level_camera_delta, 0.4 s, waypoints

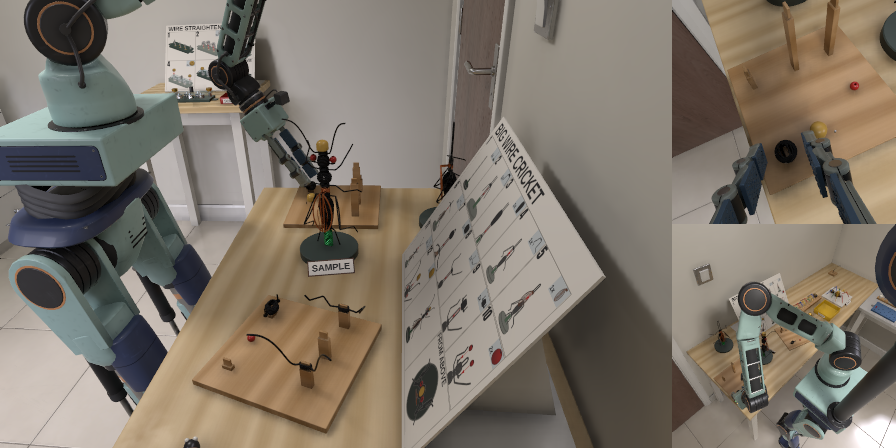R -93 432 1019, 54 82 -16, -29 0 -96, 43. Base. Camera 489, -2 49 87, 100 5 0

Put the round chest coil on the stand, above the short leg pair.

R505514498500500500500 B500500500
